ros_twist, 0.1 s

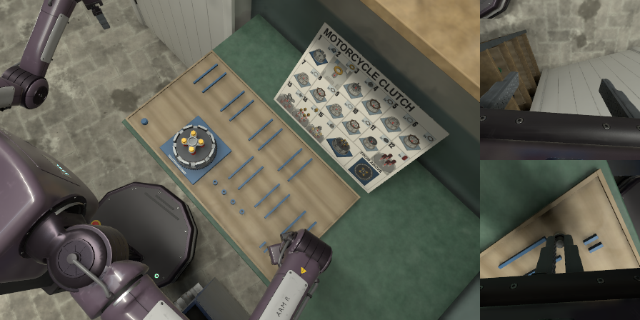R 309 -519 51, 0 0 -100, -77 63 0, 11. L 545 368 127, 0 1 -100, 50 87 1, 110. Base. Camera 221 -412 1056, 21 15 -97, 60 -80 1

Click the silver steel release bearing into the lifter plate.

right_twist: {linear: {x: 0.043, y: 0.200, z: 0.072}, angular: {x: 0.02, y: -0.01, z: 0.30}}
right_gripper: {position: 0.000}
left_twist: {linear: {x: 0.000, y: 0.000, z: 0.000}, angular: {x: 0.00, y: 0.00, z: 0.00}}
left_gripper: {position: 0.110}
cmd_vel: {linear: {x: 0.000, y: 0.000}, angular: {z: 0.00}}
